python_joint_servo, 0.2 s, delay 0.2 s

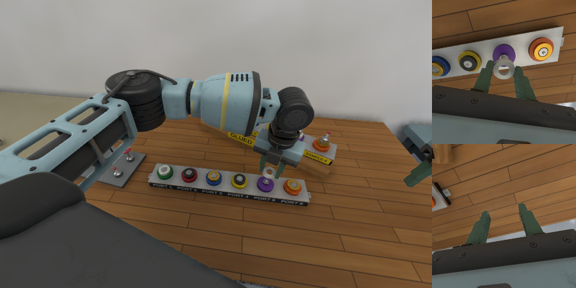R joints 119 48 -93 86 -85 93 -154, 552 -312 178, 0 -1 -100, 21 -98 1, 51. L joints 110 13 -93 85 90 -86 65, 502 14 106, -1 -1 -100, -12 -99 1, 36. Torso joints 452. Base. Head 24 45. Camera 161 33 519, 65 29 -71, 41 -91 0
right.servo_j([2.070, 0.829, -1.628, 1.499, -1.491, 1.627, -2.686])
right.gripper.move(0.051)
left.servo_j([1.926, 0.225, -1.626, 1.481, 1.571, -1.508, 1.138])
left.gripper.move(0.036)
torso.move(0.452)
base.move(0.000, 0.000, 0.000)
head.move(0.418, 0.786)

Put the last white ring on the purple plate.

left.servo_j([1.888, 0.219, -1.644, 1.469, 1.536, -1.478, 1.135])
left.gripper.move(0.000)
